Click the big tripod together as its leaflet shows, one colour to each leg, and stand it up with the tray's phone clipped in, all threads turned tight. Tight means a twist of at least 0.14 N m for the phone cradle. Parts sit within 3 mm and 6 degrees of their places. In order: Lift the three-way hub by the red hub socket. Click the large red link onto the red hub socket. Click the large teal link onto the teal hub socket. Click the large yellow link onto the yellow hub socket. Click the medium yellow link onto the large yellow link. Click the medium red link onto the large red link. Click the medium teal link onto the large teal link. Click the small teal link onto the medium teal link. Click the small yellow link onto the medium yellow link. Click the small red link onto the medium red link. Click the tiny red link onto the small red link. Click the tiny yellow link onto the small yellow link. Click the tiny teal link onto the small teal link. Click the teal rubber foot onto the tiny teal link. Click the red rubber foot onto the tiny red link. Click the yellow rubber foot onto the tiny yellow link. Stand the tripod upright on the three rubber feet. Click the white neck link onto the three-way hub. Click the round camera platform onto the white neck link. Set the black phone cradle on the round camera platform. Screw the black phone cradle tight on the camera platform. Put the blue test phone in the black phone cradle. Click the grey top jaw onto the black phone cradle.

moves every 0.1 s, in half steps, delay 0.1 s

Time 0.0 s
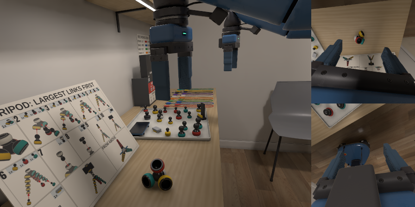C515 R576524449500600500553500585094e637491403 L509523350500600500447500415094e574488310

hold
B501498502
B505492508
B509485517
B514478525
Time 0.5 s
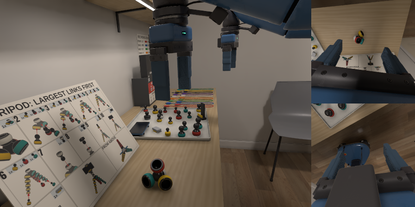C515 R574523449500600500552500586094e636491405 L509523349500600500448500414094e574488311

B518471531
B522464538
B526459544
B529455549
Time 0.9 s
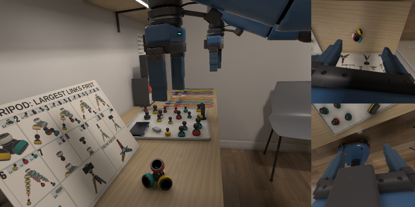C515 R560524456500600500542500591094e627491416 L506523349500600500458500409094e575488316

B531453553
B533450556
R498500499 B534449557
B534448557
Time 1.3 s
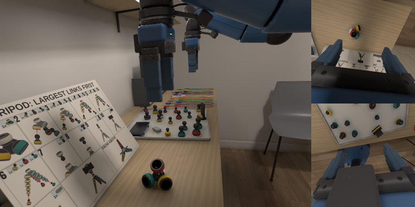C515 R537524462500600500527500596094e611491434 L502523348500600500473500404094e575488327

B533450556
B532451555
B530454551
B527458546
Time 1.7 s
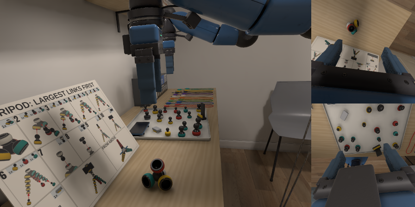C515 R512524465500600500510500600094e590491449 L497523347500600500490500400094e573488338

B524463541
B520468536
B516474528
B511481520
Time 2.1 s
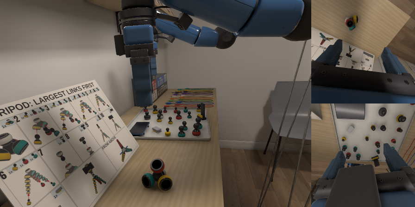C515 R495524464500600500498500600094e572491458 L493523345500600500502500400094e570488346

B507489512
hold
hold
L504498495
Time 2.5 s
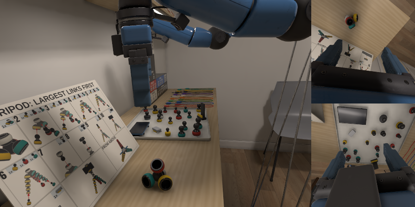C515 R490524464500600500495500600094e566491461 L493523344500600500505500400094e569488348

hold
hold
hold
L497512510499486506497
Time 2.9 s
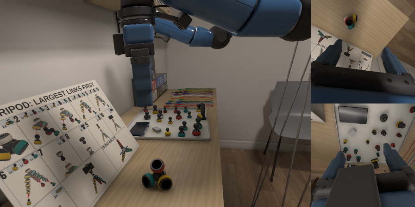C515 R491524463500600500495500600094e567491461 L493523344500600500505500400094e569488348

L501530516500468509487
L506556528501442503500
L509580540503418495477
L508596548503406495500
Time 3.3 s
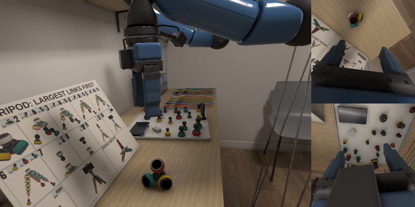C515 R491524463500600500495500600094e566491461 L494532349498600500538501408075e573491350

L507602550501404498492
L508606548500408500500
L507602541500418500500
L505578527500446500500
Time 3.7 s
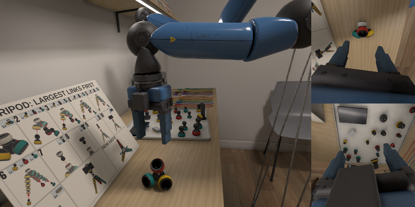C515 R491524463500600500495500600094e567491461 L495556359501600500589499455063e575492354

L501552512501476503500
L499526502501492503500
hold
hold
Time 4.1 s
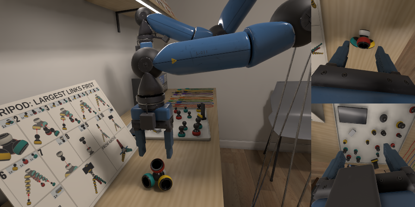C515 R491524463500600500495500600094e567491461 L496565362500600500596500472063e574491356

hold
L503518499
L505538498
L504540497
L501534498
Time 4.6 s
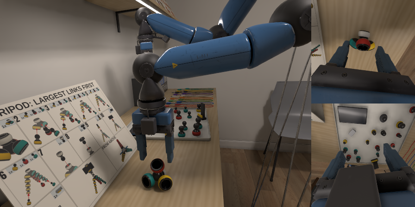C515 R491524463500600500495500600094e567491461 L496570362500600500596500472063e573491356

L500526500
L500518500
L500510500
hold
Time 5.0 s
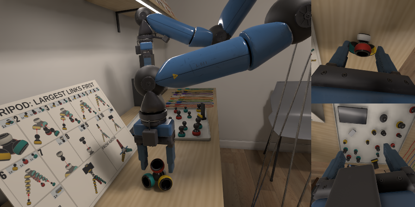C515 R491524463500600500495500600094e567491461 L496576361500600500596500472063e571490356

hold
L500498500500500500460
L500498500500500500460
L500500500500500500460
L503500499
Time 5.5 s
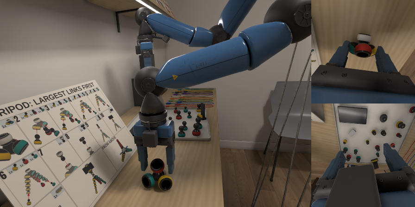C515 R491524463500600500495500600094e567491461 L496576361500600500596500472062e571489356

L502498501500500500460
L500500500500500500460
L500500500
hold
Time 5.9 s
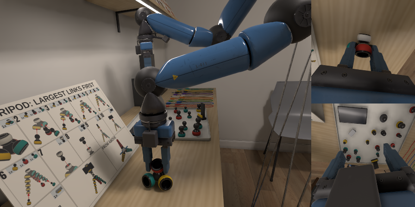C515 R491524463500600500495500600094e567491461 L496576361500600500596500472037e571489356

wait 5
L501500498
hold
hold
hold
R500516491494492504500 L502480501
R502532479487482505490 L503458504503500504500
R507538463476470504500 L505446522518496513500
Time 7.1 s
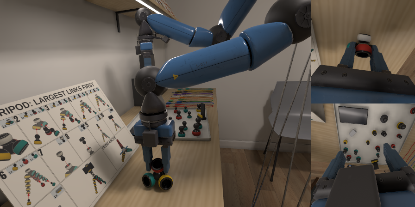C515 R491527462499600497490503599094e568492461 L496573361500600500596500472037e574492355

R510536447464460505483 L509442540532494525500
R511532436457454501500 L514444554542492532500
R514528431451450496481 L517448566553486537500
R516522427445452495500 L517452571559480538500
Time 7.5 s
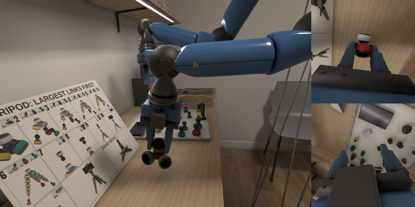C515 R492534452501596473464525590077e570493462 L498563369483596520595521478037e587499353

R516516427443456494493 L516454572560476536500
R515510425441462498500 L516454572561470534500
R514504422436468504492 L517452571562466533500
R516496417433476509500 L520450568564462529500
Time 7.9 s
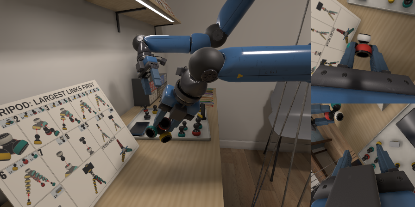C515 R495538435519577439440559555062e564489464 L502553385453571552586549511037e609505352

R516488412436486513500 L522452564565458523500
R514486422452494512500 L519460552555462516500
R512490444474500507500 L515474534539472510500
R507496468 L507486517522484504500
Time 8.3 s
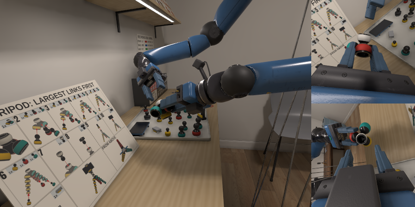C515 R499536417524545414430569517054e561487463 L506543398427535558568547556037e626506351

R502500487 L504496506
L499498502502498501500
hold
hold
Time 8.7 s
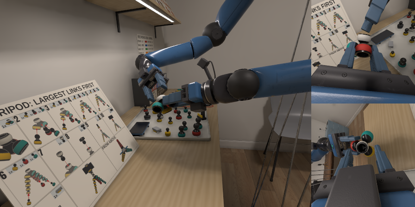C515 R499536413523542412429569515054e563488461 L507541400422528556562542566037e629506350

R505502489498498499500
R512510470
R515514461498498499500
R512516461
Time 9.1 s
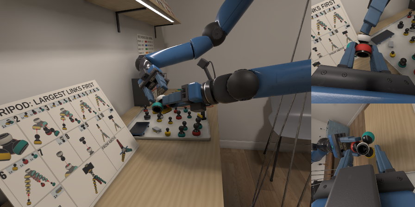C515 R501537410524541412429570513054e563488460 L507541401422528556562542566037e629506350

R509514469
R506510478
R503506488
R502502496
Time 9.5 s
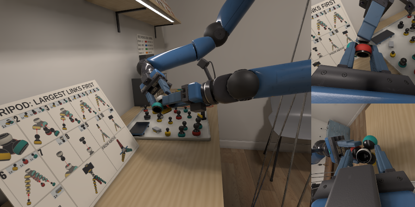C515 R503540403524540412430570513054e563488457 L507541400422528556562542566037e629506350

hold
R502498501500500500460
R500500500500500500460
R500500500500500500460
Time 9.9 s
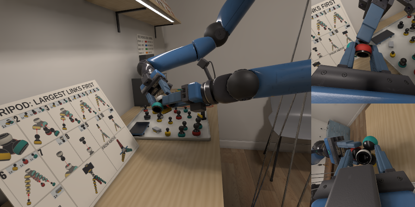C515 R503540402524540412430570513054e564489457 L507541401422528556562542566037e629506350

hold
R500500500500500500461
hold
hold
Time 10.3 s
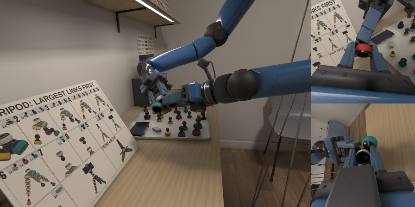C515 R503540402524540412430570513033e563488457 L507541401422528556562542566037e629506350

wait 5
R503498499
hold
hold
L500500500500500500514
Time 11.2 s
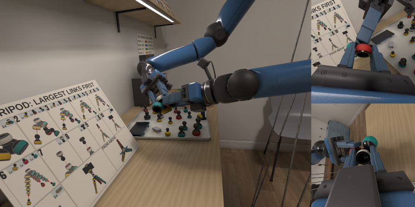C515 R503540402524540412430570513033e564489457 L507541401422528556562542566037e629506350

hold
hold
L499500502
hold
hold
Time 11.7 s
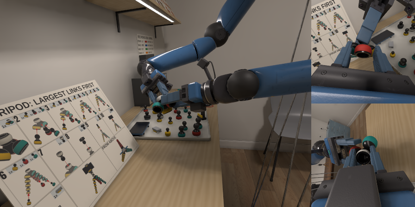C515 R503540402524540412430570512033e564489457 L507541401422528556562542566051e629506350

hold
R497496510 L512496493
R497490525501500503500 L529490481
R506490538510496516500 L544486461502500496500
R524498547519492534500 L552482439506500492500
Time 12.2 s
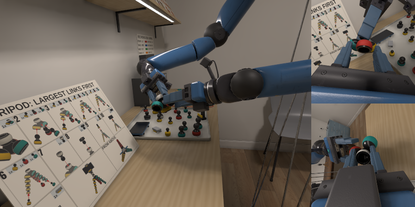C515 R502539405524541412429569513033e564489458 L510540399422528556562542566051e632505350

R535506551525488544500 L554482422509502487503
R543512548530484553500 L543490403514502476500
R550518543534480557500 L531496386519500465505
R553526537536478558500 L524500378524500460500
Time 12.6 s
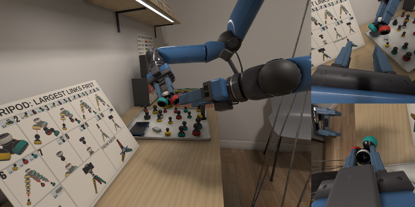C515 R509541416514563424410540516033e581498460 L521537382426533559567530568051e643504353

R554530535538476559500 L520504374525498459500
R558536533539474557500 L518504373524498456500
R561540530540472555500 L520502374523498453504
R562548528539472552500 L520502374524496452500
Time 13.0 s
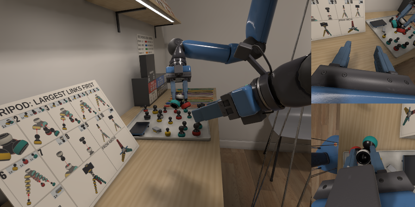C515 R523548425489585449401488501033e612506459 L526537351439544566570491571060e627506355

R557552524536476549500 L519502384525494454500
R539546517526484533500 L513500410520496463500
R518536509513492515500 L506500443512498475500
R505520503504496506500 L501500471
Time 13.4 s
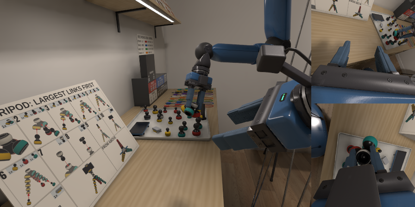C515 R533558429470589466409462480033e629505461 L530537330450548572561461569060e616505345

R501508503 L499500493500500496500
hold
hold
R501512498500502500500
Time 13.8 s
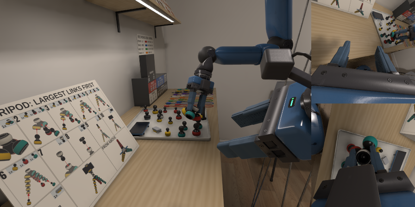C515 R534561430468589467411460478033e631505461 L530538327452550573558456568060e613505342

R500526500503504499500
R500532500
R500534500
R500530500
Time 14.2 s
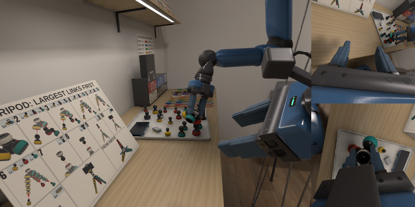C515 R534565430468589469410461479033e631505462 L530537327452550572559456568060e613505342

R500524500
R502520501
R502522501
R500522500500500500500
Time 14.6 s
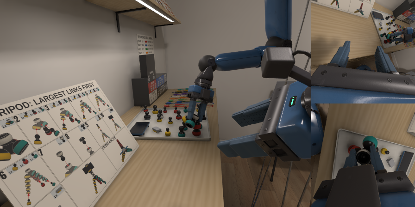C515 R534570430468589468411460479033e630505461 L530537327452550572559457568060e613505342

hold
hold
R502500501
R503476504504498497500
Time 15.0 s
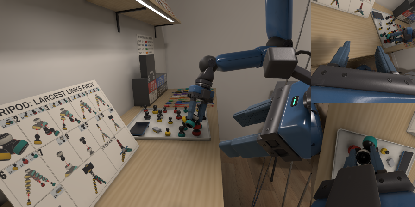C515 R534570430467589468411460480033e630505461 L531537327452550572559457568060e613505342

R503440512514486494500
R509416527529474490500
R516428541546462483500
R517452551558454477500
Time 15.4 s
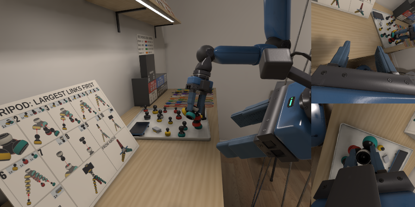C515 R535559433474594476412467466033e629505461 L530537327452550572559456568060e613505342

R518474554562454473500
R517490551563456471500
R520510550563460471500
R522524546560464474500
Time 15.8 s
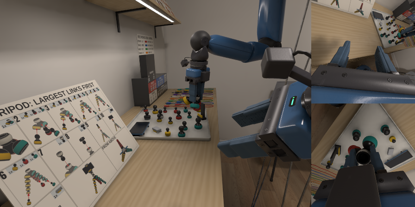C515 R539552444495599515427507431033e617506459 L530537327452550572559457568060e614505342

R516534530542478478500
R509536513520492486500
R505524504508498493500
hold
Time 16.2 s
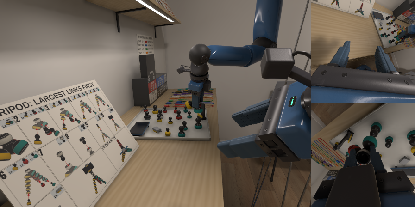C515 R542560451506589546445541428033e611506457 L530537327452550572559457568060e613505342

hold
hold
R497514501499500502500
R497530501498500504500
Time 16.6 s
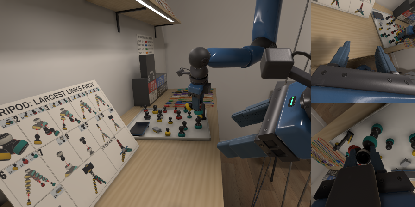C515 R542561451506589546445541428033e611506457 L530537327452550572559457568060e613505342

R497534501
R500534500
R500530500
R500524500
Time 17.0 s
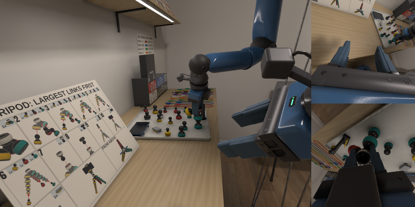C515 R542568451505589545444540428033e611506457 L530537327452550572559457568060e613505342

R500518500
R501522498
R502522501
hold
